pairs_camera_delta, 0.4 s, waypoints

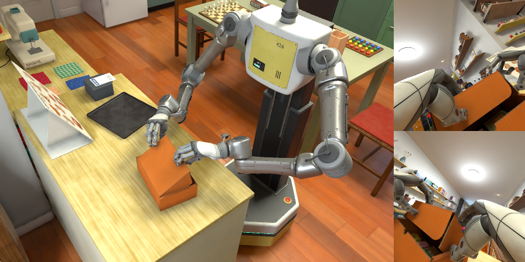R -163 56 1400, -7 98 -20, -33 -21 -92, 53, tips 13 18 133, 26 87 136, 7 87 135, -11 44 71. L -59 112 1306, -77 54 34, 60 43 68, 32, tips 15 -29 134, 25 -76 135, 6 -77 135, -11 -74 131. Camera 1096, 4 -74 -67

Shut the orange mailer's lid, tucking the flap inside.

R: position x=-1 y=+7 z=+5 rotation rx=+0.1 ry=+0.1 rz=+0.1 grip=+18 thumb thumb_x=-3 thumb_y=-19 thumb_z=-1 index index_x=+0 index_y=+0 index_z=+0 middle middle_x=+0 middle_y=+0 middle_z=+0 ring ring_x=+0 ring_y=+0 ring_z=+0 | L: position x=-1 y=+2 z=+0 rotation rx=+0.1 ry=+0.0 rz=+0.0 grip=+1 thumb thumb_x=-2 thumb_y=+1 thumb_z=+0 index index_x=+0 index_y=+2 index_z=+0 middle middle_x=+0 middle_y=+0 middle_z=+0 ring ring_x=+0 ring_y=+0 ring_z=+0
